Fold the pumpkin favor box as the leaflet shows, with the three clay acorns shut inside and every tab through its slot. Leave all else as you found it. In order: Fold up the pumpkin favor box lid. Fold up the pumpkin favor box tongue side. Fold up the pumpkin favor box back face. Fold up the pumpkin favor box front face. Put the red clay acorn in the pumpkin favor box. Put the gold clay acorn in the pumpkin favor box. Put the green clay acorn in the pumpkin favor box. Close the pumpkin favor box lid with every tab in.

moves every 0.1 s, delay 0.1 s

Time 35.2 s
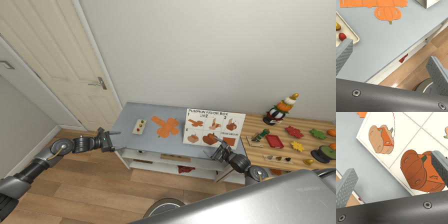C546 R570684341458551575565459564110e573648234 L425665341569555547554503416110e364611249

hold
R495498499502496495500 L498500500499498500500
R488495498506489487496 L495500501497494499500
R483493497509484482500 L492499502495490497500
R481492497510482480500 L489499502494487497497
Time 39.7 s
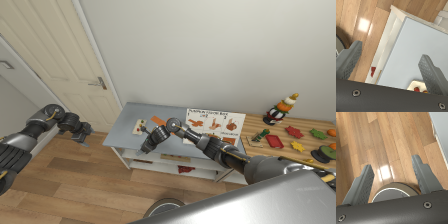C546 R451670323434574491511522597057e554627307 L368670343497600508492492599085e371590279

R482503497517475503500 L491507500494488497500
R482503498515477503500 L494505500495491498500
R488502498511484502500 L496502499497494499500
R495500499505493501497 L499500499499498500500
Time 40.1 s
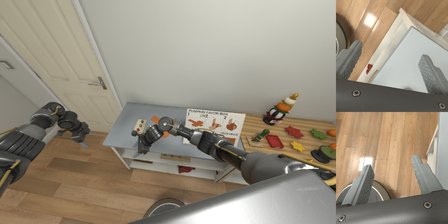C546 R444671322435574485479501598057e547623312 L365673343501600500478500598085e379587287

R499500498501498500497
hold
L500500500
hold
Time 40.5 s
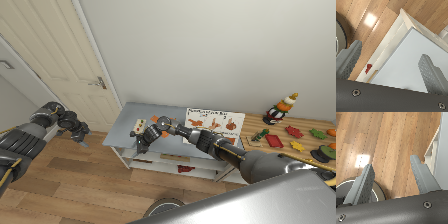C546 R444671322435574485477500597054e547622312 L365673343500600500478500598085e378587288

hold
hold
hold
B500500501
B500500506
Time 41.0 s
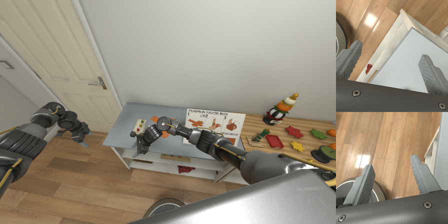C546 R444671322435574485477500597054e547622312 L365673343500600500478500598085e379587287

B500500516
B500500528
L498500498 B500500539
R498499499 B500500548
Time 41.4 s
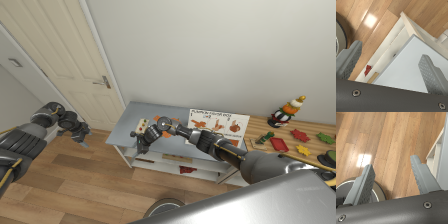C546 R444671322435574485477500597054e545622313 L365673343500600500478500598085e377587285

L498500498 B500500557
R499500499 B500500563
B500500570
L500500499500499500500 B500500575
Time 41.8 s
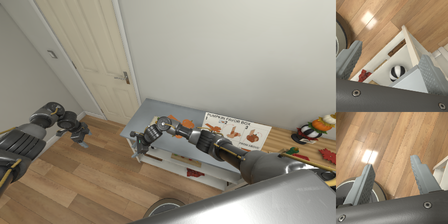C546 R444671322435574485477500597054e547622312 L364673343500600500478500598085e378587287

L499500499 B500500576
B500500578
R500499499 B500500578
B500500577
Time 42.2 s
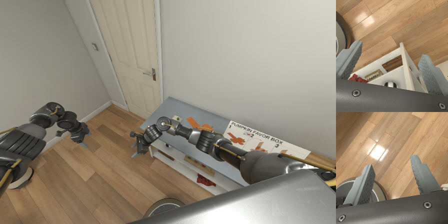C546 R444671322435574485477500597054e547622312 L364673343500600500477500597085e378587287

B500500572
B500500567
B500500560
B500500552
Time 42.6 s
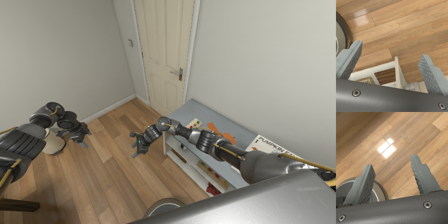C546 R444671322435575485477500597054e545622313 L364673343500600500477500597085e377587285

B500500544
R502500501 L502499501 B500500534
B500500524
B500500513
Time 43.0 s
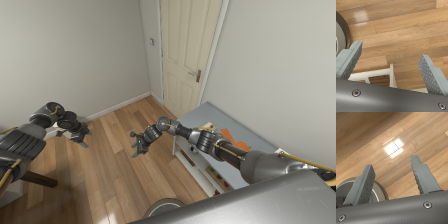C546 R444671322435575485477500597054e546622313 L365673343500600500477500597085e378587287

L502500501500501500500 B503500504
B511500499
L501500502 B523500499
B535500500
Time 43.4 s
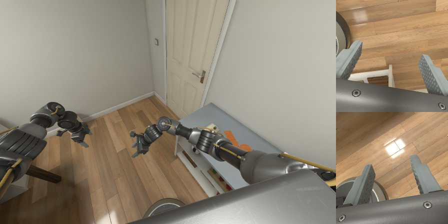C546 R443671323435574485477499597054e546622316 L364672344500600501478499598085e378587291

B546500500
R499502504 B553500500
B557500500
B560500500
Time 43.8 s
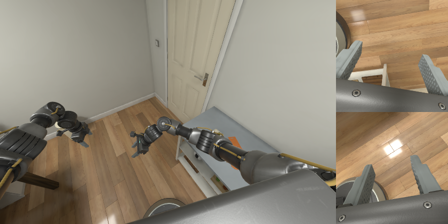C546 R444671322435575485477500597054e546622315 L365673343500600500478500598085e378586290

B559500500
B556500500
B550500500
B542500500
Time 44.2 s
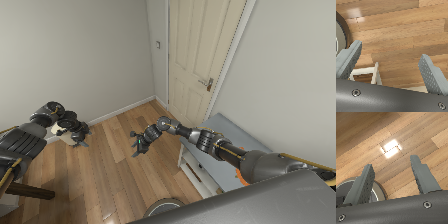C546 R444671322435574485477500597054e547622312 L365673343500600500478500598085e379586287

B532500500
B519500500
B507500500
B501500496
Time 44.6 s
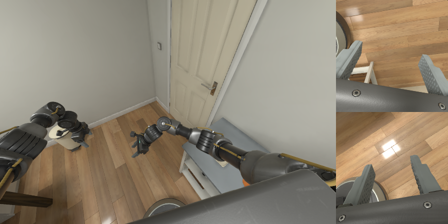C546 R444672322435574484477500597054e547622311 L365673342501600500478500598085e379586286

B499500490
B499500484
B500500478
R501501503 L501501503 B500500471
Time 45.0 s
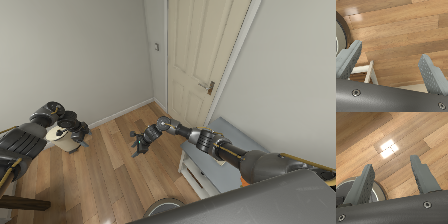C546 R444671323435575485477500597054e548622313 L365673343500600500478500598085e380587289

B500500465
B500500459
B500500454
R501500500 L501499500 B500500448
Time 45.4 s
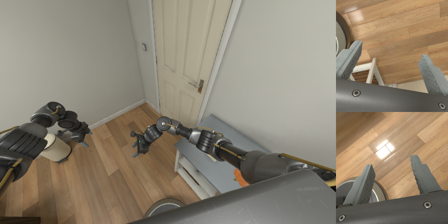C546 R444671322435575485477500597054e547622312 L365673343500600500478500598085e379586288

L501500501 B500500444
B500500440
B500500436
R501499499 L501499500 B500500431
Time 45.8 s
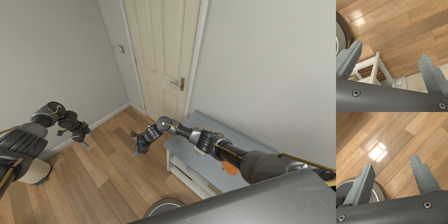C546 R444672322435575485477500597054e550622311 L365673343500600500478500598085e381586291

B500500427
B500500424
R501500500 L501500500 B500500422
B500500420
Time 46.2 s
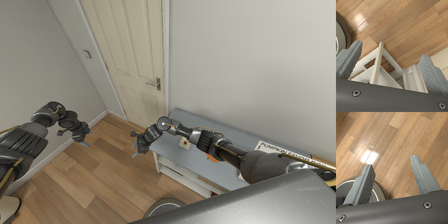C546 R444671322435574485477500597054e550622311 L365673344500600500478500598085e382586292

B500500418
B500500417
B500500415
B500500415
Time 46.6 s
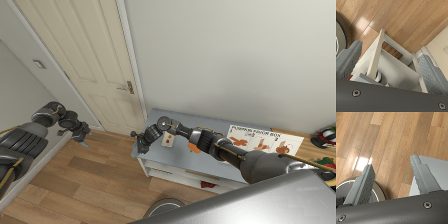C546 R444671322435574485477500597054e547622312 L365673344500600500478500598085e380586288

B500500415
B500500416
B500500418
B500500418
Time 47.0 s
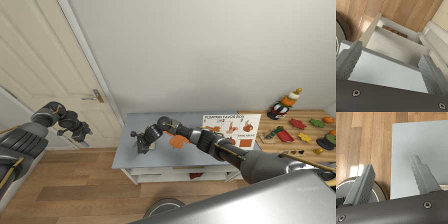C546 R444671322435574485477500597054e550622311 L365673344500600500478500598085e382586292

B500500421
B500500424
B500500426
B500500430
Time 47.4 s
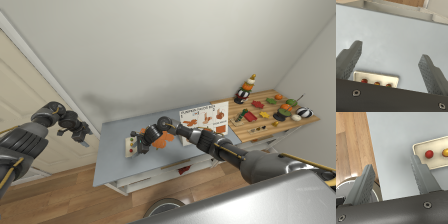C546 R444671322435574485477500597054e550622311 L365673344500600500478500598085e382586291

B500500435
B500500439
B500500443
B500500448
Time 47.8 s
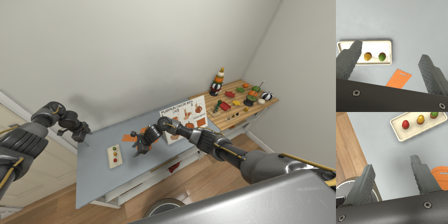C546 R444671322435574485477500597054e549622311 L365673344500600500478500598085e381586291

L499500499 B500500452
B500500459
R499500499 B500500465
B500500470
